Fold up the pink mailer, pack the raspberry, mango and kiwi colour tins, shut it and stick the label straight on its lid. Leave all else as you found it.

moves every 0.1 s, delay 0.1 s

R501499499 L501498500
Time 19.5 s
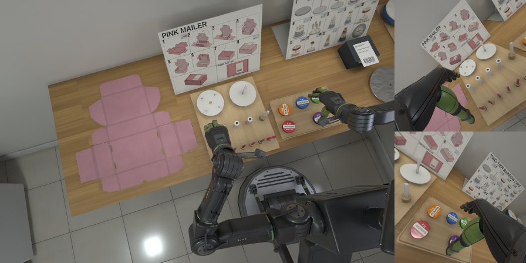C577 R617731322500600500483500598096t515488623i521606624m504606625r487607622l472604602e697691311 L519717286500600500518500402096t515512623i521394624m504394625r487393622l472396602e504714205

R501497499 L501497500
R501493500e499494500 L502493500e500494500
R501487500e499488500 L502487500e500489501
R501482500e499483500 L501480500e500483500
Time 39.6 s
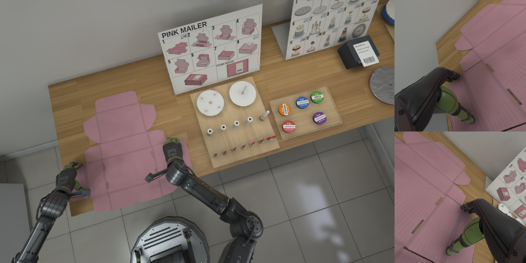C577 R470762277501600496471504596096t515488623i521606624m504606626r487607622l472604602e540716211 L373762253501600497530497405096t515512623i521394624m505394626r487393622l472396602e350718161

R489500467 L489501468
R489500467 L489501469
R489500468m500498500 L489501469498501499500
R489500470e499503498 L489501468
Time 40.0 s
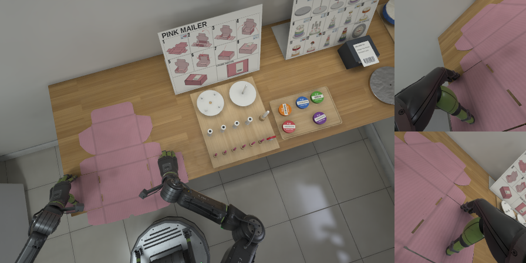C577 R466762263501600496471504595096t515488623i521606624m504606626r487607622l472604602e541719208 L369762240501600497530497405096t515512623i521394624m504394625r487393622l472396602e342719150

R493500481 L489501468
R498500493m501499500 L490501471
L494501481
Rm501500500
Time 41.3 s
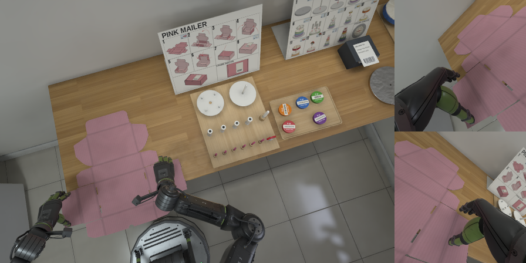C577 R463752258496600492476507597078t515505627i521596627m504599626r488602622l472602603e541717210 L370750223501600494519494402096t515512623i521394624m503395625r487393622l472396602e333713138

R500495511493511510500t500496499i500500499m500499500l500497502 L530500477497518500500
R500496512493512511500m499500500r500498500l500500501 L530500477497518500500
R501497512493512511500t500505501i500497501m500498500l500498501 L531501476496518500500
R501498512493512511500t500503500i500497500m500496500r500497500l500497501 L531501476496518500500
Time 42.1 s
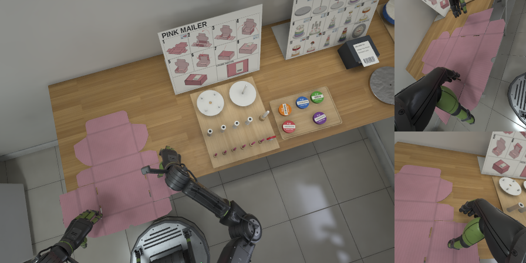C577 R462748269458588478508528596078t515501625i521593625m504595625r488595622l473592608e538720209 L398751202492599486462484409096t515512623i521394624m504394625r487393622l472396602e335714140

R500499511492513511500t500506500i500496500m500497500 L531500476497517500500
R501499511492513511500t500499500i500499500m500499500r500497500l499501500 L529500477497517500500
R501498511493512511500m500498500 L517500486498511500500
R500498511493512511500t500499500i500499500m500499500r500497500l500498501
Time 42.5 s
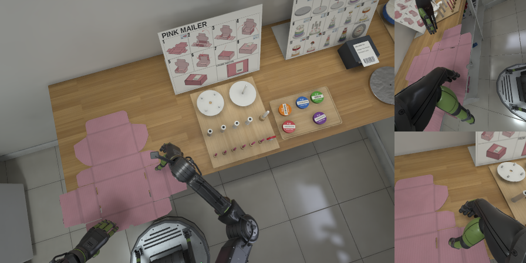C577 R461748274441578478519540590071t515505625i521590625m504592625r488593622l472594608e537721209 L409751194488598484442480421096t515512623i521394624m504394625r487393622l472396602e338717144

R499499511493513511500t500505500i500496500m500499500
R499499511493513511500t500502500i500497500m500497500r500497500l500498501 L499499499
R500499511493513511500t500507500i500496500
R500499510492512512500t500501500i500499500m500496500r500497500l500497501
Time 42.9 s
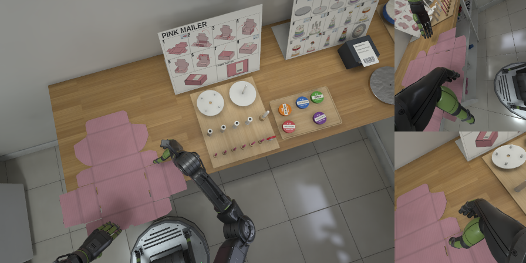C577 R460747280424563484528555579067t515506625i521588625m504590625r488589621l472591609e534725208 L411751193488598484440480423096t515512623i521394624m504394625r487393622l472396602e338717144

R500499510492512511500t500505500i500496500m500498500r500498500
R499499510493513511500t500500499i500499500m500497500r500498500l500497500e495503500
R499499510493513511500t500504500i500497500m500499500
R499499510493512511500t499500500i500499500m500497500r500497500l500498500
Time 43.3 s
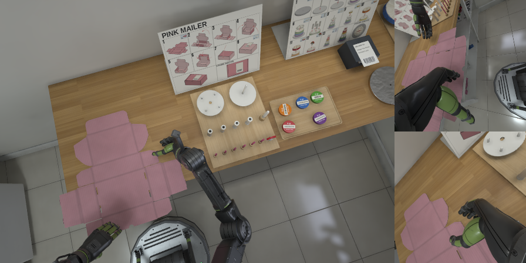C577 R459747285413549491531567567060t515510625i521585625m504587625r488587621l472588610e532726208 L411751193488598484440480423096t515512623i521394624m504394625r487393622l472396602e338717144

R499499510493512511500t500504500i500497500m500499500
R499499510492513511500t500501500i500498500m500496500r500497500l500498500
R499499509493513511500t500505500i500497500m500499500
R498500508493512510500t500499500i500499500m500498500
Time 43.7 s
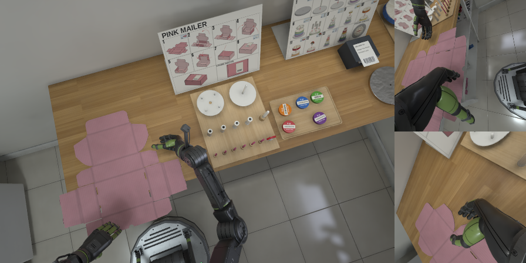C577 R458746291405531506530581551055t515513624i521582625m504583625r488583622l472585609e528729207 L411751193488598484440480423096t515512623i521394624m504394625r487393622l472396602e338717144

R499499505496507506500i500501500
R500498501499502502500i500501500
hold
hold
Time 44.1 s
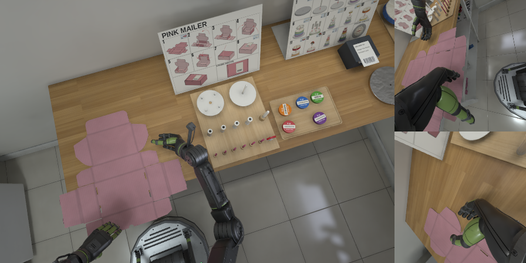C577 R458746293404524513528586544055t515512624i521582625m504582625r488583622l472584609e527730206 L411751193488598484440480423096t515512623i521394624m504394625r487393622l472396602e338717144

hold
hold
R499498499
hold
R499498498
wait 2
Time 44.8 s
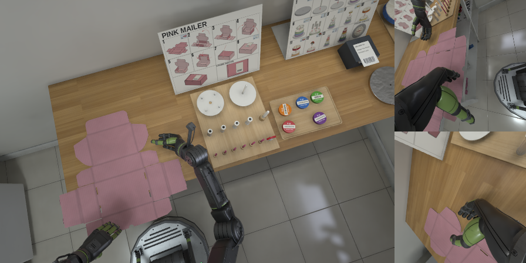C577 R458746293404525513528586544055t515512624i521582625m504582625r488583622l472584609e527730206 L411751193488598484440480423096t515512623i521394624m504394625r487393622l472396602e338717144

R500499499
Lt505497501i500498499
Lt533476502i501491496m500492499r500497499
Lt556446489i503475486m500476494r499488496l498496497
Lt551421469i505466476m500462484r497476488l494493495
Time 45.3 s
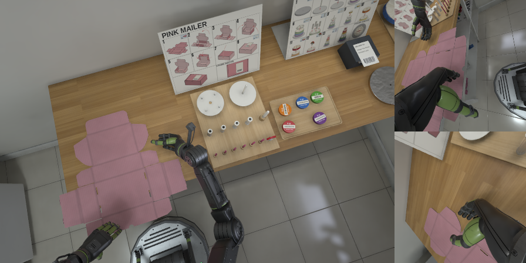C577 R458746293404525513528586544055t515512624i521582625m504582625r488583622l472584609e527730206 L411751193488598484440480423095t538499625i522390622m504388624r487391621l472395602e338717144

Lt514414454i505473478m500466480r496473484l491487489
Lt485438463i503486486m500484488r497482487l491485486
Lm500492492r498490492l494489489
Lm500496496r499492492
